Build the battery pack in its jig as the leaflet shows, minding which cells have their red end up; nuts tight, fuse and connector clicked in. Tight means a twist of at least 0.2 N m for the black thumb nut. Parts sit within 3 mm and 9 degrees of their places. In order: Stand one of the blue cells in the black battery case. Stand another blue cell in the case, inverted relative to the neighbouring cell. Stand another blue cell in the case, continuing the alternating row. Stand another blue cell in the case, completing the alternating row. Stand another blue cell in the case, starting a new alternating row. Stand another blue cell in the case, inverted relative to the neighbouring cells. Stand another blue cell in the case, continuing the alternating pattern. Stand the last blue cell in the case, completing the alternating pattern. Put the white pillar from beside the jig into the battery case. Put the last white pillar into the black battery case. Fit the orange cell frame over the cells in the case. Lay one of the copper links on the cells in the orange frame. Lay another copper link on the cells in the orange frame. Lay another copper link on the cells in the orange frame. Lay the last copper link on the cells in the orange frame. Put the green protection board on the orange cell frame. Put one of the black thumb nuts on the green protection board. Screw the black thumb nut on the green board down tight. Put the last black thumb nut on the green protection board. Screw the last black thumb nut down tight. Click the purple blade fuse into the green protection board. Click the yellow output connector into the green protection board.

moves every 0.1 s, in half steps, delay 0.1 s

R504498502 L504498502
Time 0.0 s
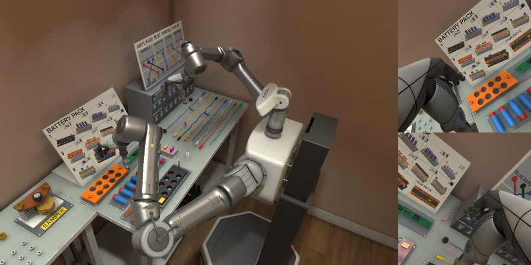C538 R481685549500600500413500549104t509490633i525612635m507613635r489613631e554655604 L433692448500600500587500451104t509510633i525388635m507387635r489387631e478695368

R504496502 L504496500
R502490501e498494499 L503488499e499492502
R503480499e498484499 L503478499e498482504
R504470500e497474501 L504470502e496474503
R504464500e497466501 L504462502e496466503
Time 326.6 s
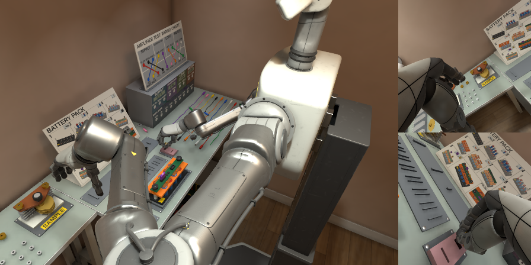C538 R472741527478597511402479493000t517543633i522550631m506563637r489547560e590672539 L433646380500600500589500454104t509510633i525388635m507387635r489387631e493587287

Rt496527487
R502498501498502499500t496528487i499494497
R497500501493512492500t497529486m498473483r500500501
R495504502487522485500t497530485i499493496
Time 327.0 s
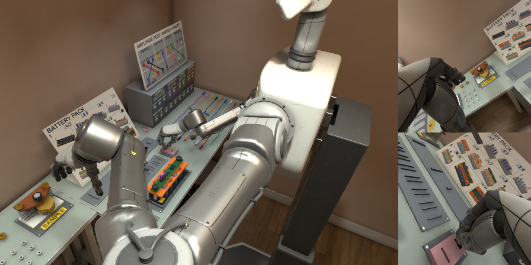C538 R472742527480597510402480495000t517543633i523550631m507563636r489547559e590672539 L433646380500600500589500454104t509510633i525388635m507387635r489387631e493587287

R497508501490516488500t497532483i499492495m498472481
R500508500495506496500t498537480i498490494m498470479
R502508501t499538478m498469478
R504508502t499539478i496489494m498468478e494500499
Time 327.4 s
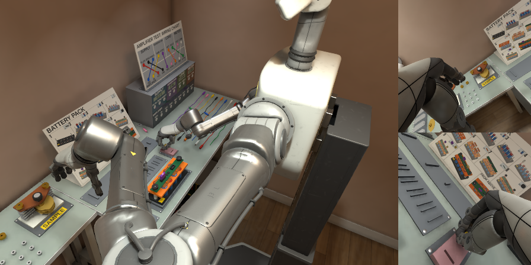C538 R471743527487599506401487505000t517543633i524550631m506562636r489547560e586672539 L432647380500600500589500454104t509510633i525388635m507387635r489387631e493587287

R504506500t499538479i498488494e496500500
R502504501t498538479e496502498
Rt498538479i496491495e496502498
Rt498539478i496490494
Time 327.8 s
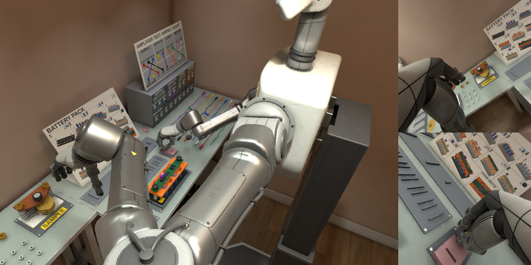C538 R471745527487599506401486505000t517543633i525549631m506562636r489547560e585672539 L433646380500600500589500454104t509510633i525388635m507387635r489387631e493587287

Rt498539478i495491494
Rt498539479i495491495
Rt498530486i496492496m499475485
Rt499511497i498497499m500491496
Rt500499500i500501500m501500500
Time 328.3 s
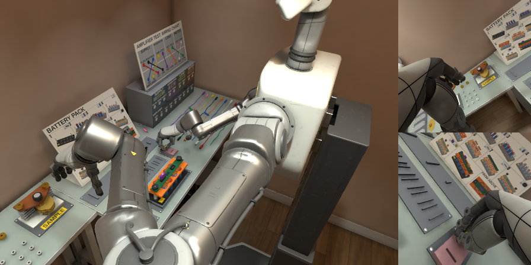C538 R471745527487599506401486505000t517543633i527549631m506562636r489547560e585672539 L433646380500600500589500454104t509510633i525388635m507387635r489387631e493587287

Rm500501500
Rt500500499i500501499
Rt500500499i500501500m500500499
Rt500498499i501503500m500502499
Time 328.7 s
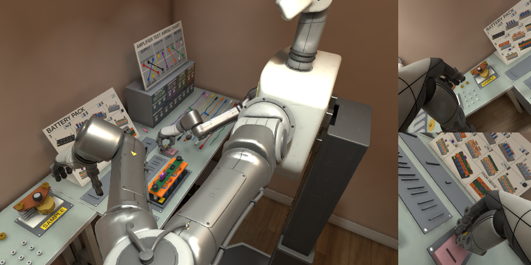C538 R471745527487599506401486505001t517541634i527550631m506565637r489547560e585672539 L433646380500600500589500454104t509510633i525388635m507387635r489387631e493587287

Rt499493500i501509502m500505499r500499503
Rt498488501i501515503m500509498r500499506
Rt498488501i500516503m501507499r500499506
Rt498489501i499511502m501503500r500499505
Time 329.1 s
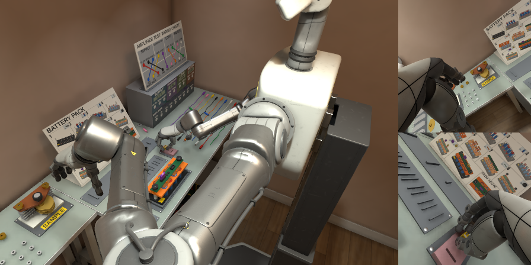C538 R471745527487599506401486505014t516535633i528560633m506570635r489546564e585672539 L433646380500600500589500454104t509510633i525388635m507387635r489387631e493587287

Ri498506501r500498504
R504502502500502500500t499493502i498503501r500498504
R503500504498510499500m500499500
R504500506496518498500
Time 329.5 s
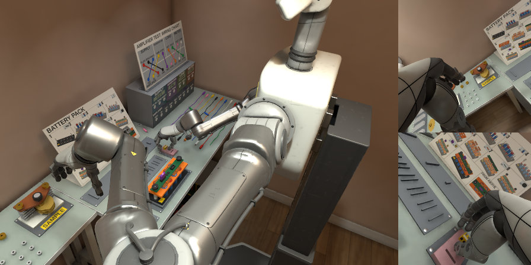C538 R471745527487599506401486506028t515528633i526572635m507573635r489543570e585672539 L433646380500600500589500454104t509510633i525388635m507387635r489387631e493587287

R505500509497526496500
R505500509495532496500
R503500508495536496500t500498500
R502500510495536496500t500500501
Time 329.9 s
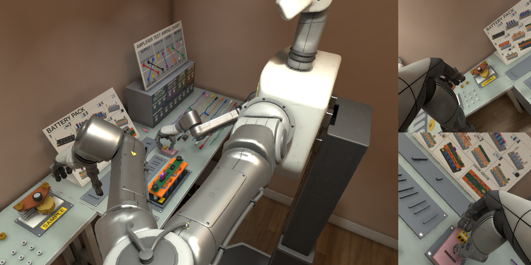C538 R471744528490599505403489523031t514525635i526572635m507573635r489543571e585676534 L433646380500600500589500454104t509510633i525388635m507387635r489387631e493587287

R502502510495530496500t500501500e487514476
R503502508497524496500t500503500
R502502505498514499500t501503499
Rt501504499
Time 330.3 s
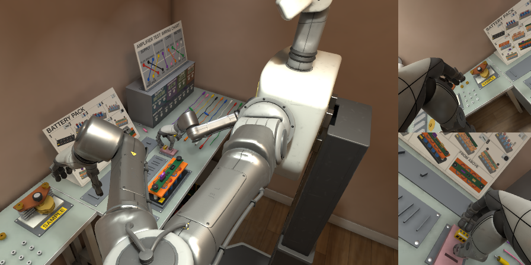C538 R472745530494600503410493542032t514525635i526572635m507573635r489543571e584679529 L433646380500600500589500454104t509510633i525388635m507387635r489387631e493587287

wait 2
Rt500502500
hold
Rt500503500i500497500m500497500
R504500502t501505500i500495500m500495500
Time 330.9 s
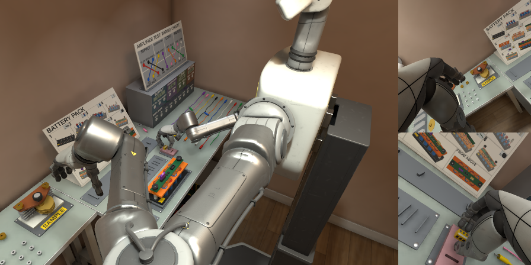C538 R472745530494600503412494546027t515529634i526572635m507572635r489543571e583680528 L433646380500600500589500454104t509510633i525388635m507387635r489387631e493587287

Ri500495500m500495500
Rt501504500i500495500m500495500
Rt501504500i500495500m500495500
Rt501504500i500495500m500495500
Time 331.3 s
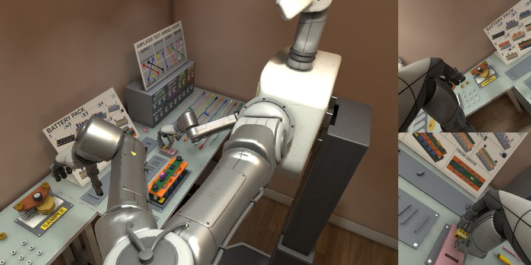C538 R472745530494600503411494546015t516534634i526566636m507566635r489543571e584680528 L433646380500600500589500454104t509510633i525388635m507387635r489387631e493587287

Rt501504500i500495500m500495500
Rt500501500i500498500m500499500
R504500502t502518494i498491497m499492496r500501499
Rt504535483i496483492m499484490r500500497
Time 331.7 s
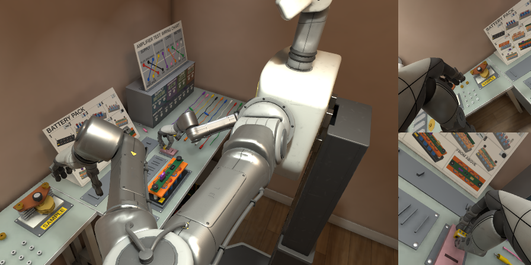C538 R472745530494600503411494546010t516536635i526563636m507563636r489543571e584680528 L433646380500600500589500454104t509510633i525388635m507387635r489387631e493587287

Rt507546473i495476488m498478486r500500497
Rt506544474r500500497
Rt506544474i495475488m497477487r500500497
Rt506543474r500500497
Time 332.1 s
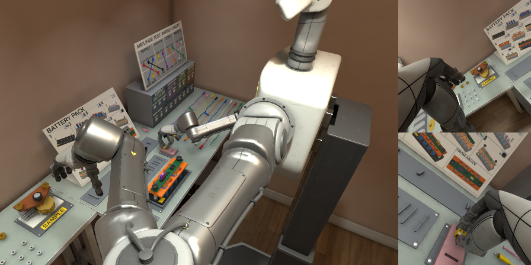C538 R472745530494600503411494546006t517540633i526562635m508562635r489544567e584680528 L433646380500600500589500454104t509510633i525388635m507387635r489387631e493587287

Rt506543474r500501497
Rt506543475r500501497
Rt506544475r500501497
R502488501t506544475r500501497
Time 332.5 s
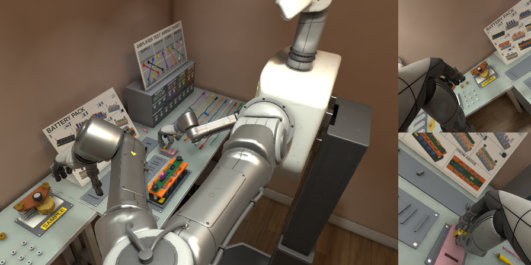C538 R472745531494600503412494546006t517539633i527561635m506562635r489544564e584680528 L433646380500600500589500454104t509510633i525388635m507387635r489387631e493587287

R502472501t506544474
R506450487t506544475r500501499
R512428461t506544475r500501499
R518424435t506544475e507502499
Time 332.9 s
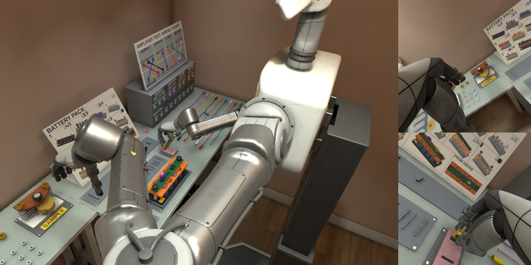C538 R472738529494600503412494546006t517539633i527561635m506562635r489546561e585679529 L433646380500600500589500454104t509510633i525388635m507387635r489387631e493587287

R522434417t506544475e503510486
R525450403t506544475e499518470
R527460395t506544475e497524461
R527468393t506544475e494526453
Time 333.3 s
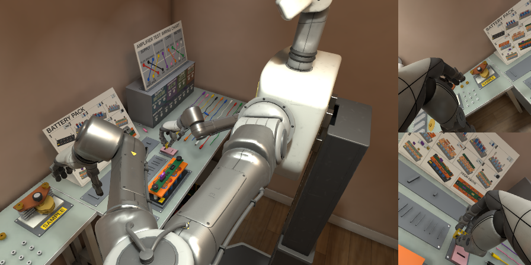C538 R477725510494600503412493546006t517539634i527561635m506562635r489546560e587681526 L433646380500600500589500454104t509510633i525388635m507387635r489387631e493587287

R527472393t506544475e492526447
R527478393t506544475e490526442
R527486398t506544475e491524440
R521494419t506544474i493475487e493520450
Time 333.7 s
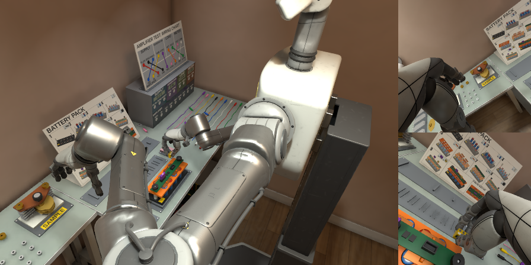C538 R482720491494600503412493546006t517539634i527561635m506562635r489546560e586686516 L433646380500600500589500454104t509510633i525388635m507387635r489387631e493587287

R515506452t505544475e497512470
R508512479t505544475
Rt505544475
Rt505544475
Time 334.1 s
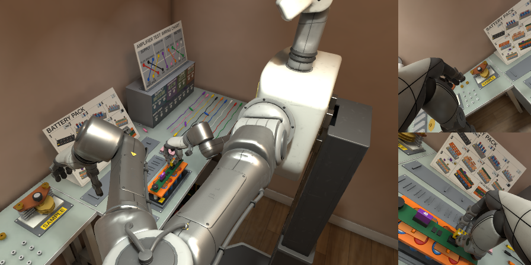C538 R484721478494600503412494546006t517539633i526561635m506562635r489546560e586689508 L433646380500600500589500454104t509510633i525388635m507387635r489387631e493587287

Rt505544475
Rt505544475
R504500502t505544475
R503504504501498503500t505544475
R503508504500498504500t505543475
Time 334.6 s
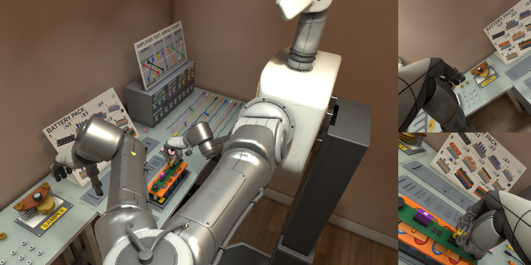C538 R484721478494600503411494546006t517539633i526561635m506562635r489546560e586689508 L433646380500600500589500454104t509510633i525388635m507387635r489387631e493587287

R504510502t505543475
R504512502t505544475
R502510501t505544475m499478487
R502506501t505544475
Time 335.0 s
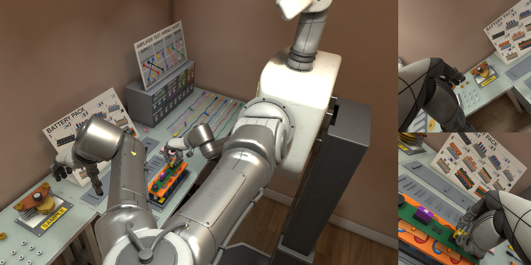C538 R485723479493600503411492545006t517539633i526561635m506562635r489546560e587689509 L433646380500600500589500454104t509510633i525388635m507387635r489387631e493587287

R502504501t505544475
Rt505544475m498478488
Rt505544475
Rt505544475
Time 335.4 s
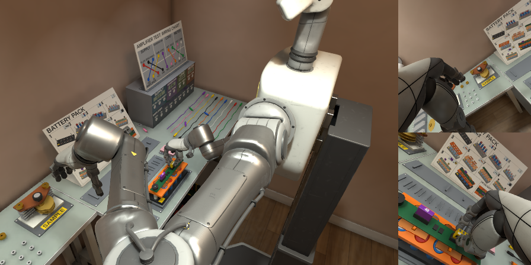C538 R485724479492600503411492545006t517539634i526561635m507562635r489546560e587689509 L433646380500600500589500454104t509510633i525388635m507387635r489387631e493587287

R502506501t505544475
R502512501t505543475m498478487
R502516501t505543475
R502520501t505543475
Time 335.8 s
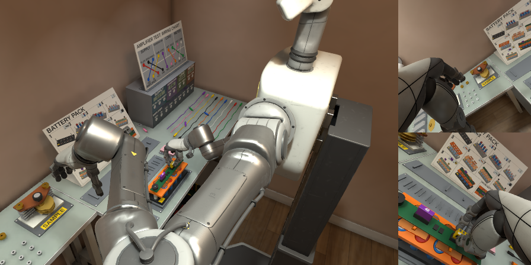C538 R484724479492600503411492545006t517539633i526561635m507562635r489546560e588689508 L433646380500600500589500454104t509510633i525388635m507387635r489387631e493586287

R504524502t505544475i494475487m497479488
R504528502t506545474i494477489m497478488
R504522502t506544474
R504522502t506544474
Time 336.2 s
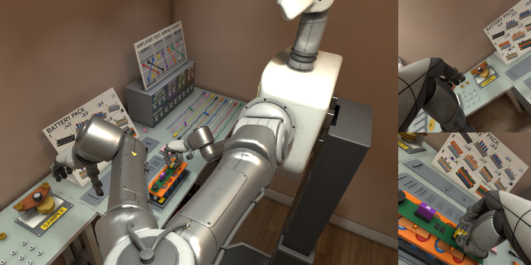C538 R484726479492600503411491545006t517539633i526561635m508561635r489546560e588690508 L433646380500600500589500454104t509510633i525388635m507387635r489387631e493586287

Rt506544474i493477489
Rt506544474
Rt506544474
R504516502t506544474
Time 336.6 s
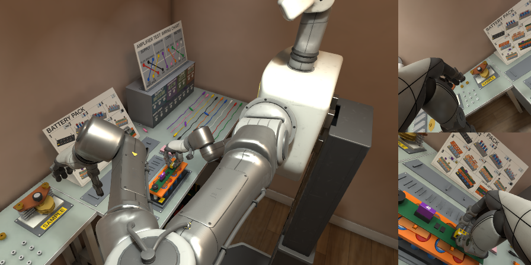C538 R484726479492600503411491545006t517539633i526561635m508562635r489546560e588690508 L433646379500600500589500454104t509510633i525388635m507387635r489387631e493586287

R504506502t506544474
R504500502t506544474m497478487
R502498501t506544474i495476488
R504496502t506544474
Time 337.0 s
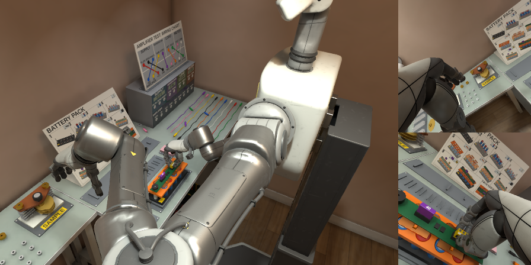C538 R484726479493600503411492545006t517539633i526561635m508562635r489546560e588690508 L432647380500600500589500454104t509510633i525388635m507387635r489387631e493586287

Rt506544474
Rt506544474
Rt506544474
Rt506544474
Rt503524490i497487495m499488494
R502496501t500499500i500499500m500499500
R502494501i500501500m500501500
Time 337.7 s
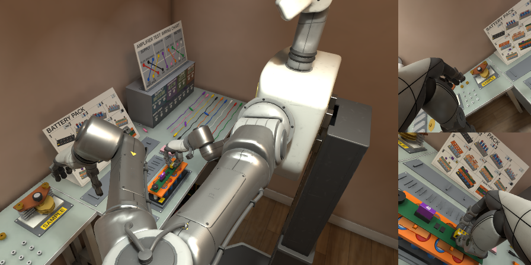C538 R484725479493600503411492545007t517539633i525562636m508562635r489546560e588690508 L433646380500600500589500454104t509510633i525388635m507387635r489387631e493587287

R504494502e494496508
R504488502t500501499i500501499m500501499
R504478502t500500499
R503458504t499497500i500505500m500504500r500500501
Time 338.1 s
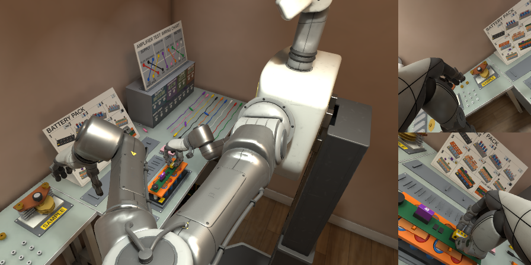C538 R485724479492600503411492545012t516536633i526564635m508564635r489546560e588689509 L433646380500600500589500454104t509510633i525388635m507387635r489387631e493587287

R501434507t499493500i500508500m500508500r500498505
R498424528t498490501i500510500m499510500r500499506
R495432560t498490500i500510500m499511500r500499506e481480544
R494444586t498490500i500510500m500511500r500499506e489472564
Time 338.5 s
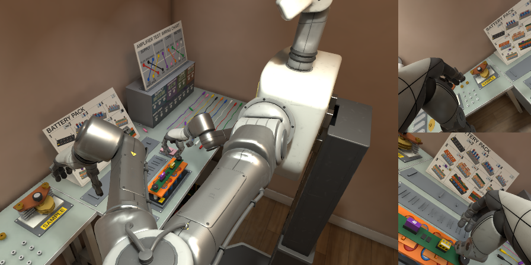C538 R484710483492600503411492545029t515528634i526573635m507573635r489545565e585688510 L433646380500600500589500454104t509510633i525388635m507387635r489387631e493587287

R491452600t498490500i500510500m500511500
R493462592t498489500i500510500m500510500r500499503
R495472569t499493500
R498484541
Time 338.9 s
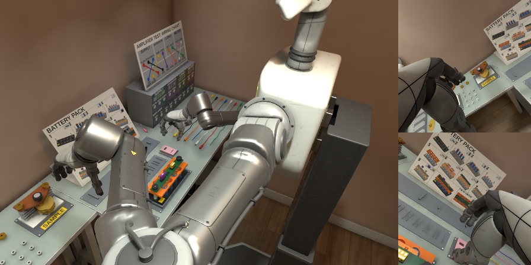C538 R482701502493600502411492545055t513515634i526586635m507587635r489543571e584682523 L433646380500600500589500454104t509510633i525388635m507387635r489387631e493587287

R500492518
hold
hold
hold
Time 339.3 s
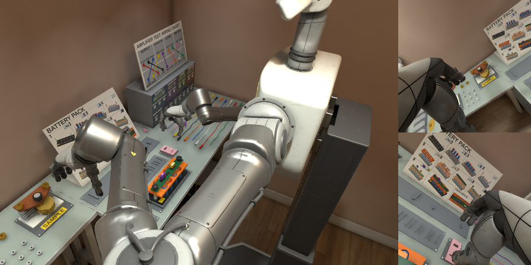C538 R481700506493600503411492545059t513513634i526588635m507589635r489543571e585681527 L433647380500600500589500454104t509510633i525388635m507387635r489387631e493587287

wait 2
R504500500
hold
R504500502
hold
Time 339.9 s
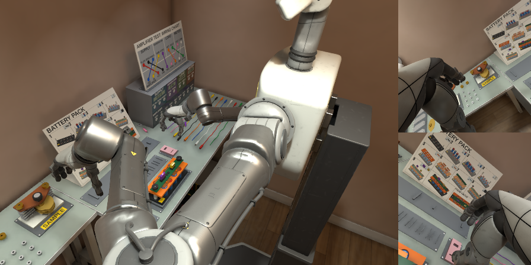C538 R482700506493600503411492545059t513513634i526588635m507589635r489543571e585681526 L433646380500600500589500454104t509510633i525388635m507387635r489387631e493587287

hold
hold
hold
hold
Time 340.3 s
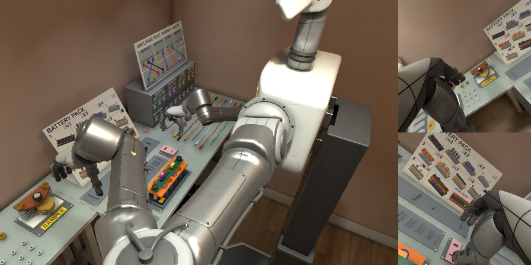C538 R482700506493600503411492545059t513513634i526588635m507589635r489543571e585681527 L433646380500600500589500454104t509510633i525388635m507387635r489387631e493587287

hold
hold
hold
hold
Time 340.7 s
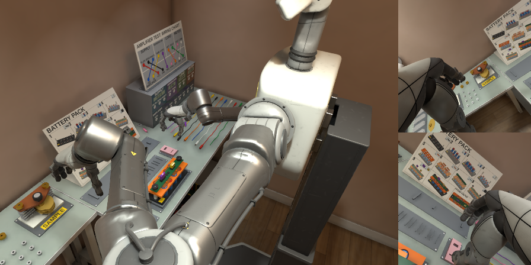C538 R482700506493600503411492545059t513513634i526588635m507589635r489543571e585681527 L433646380500600500589500454104t509510633i525388635m507387635r489387631e493587287

done
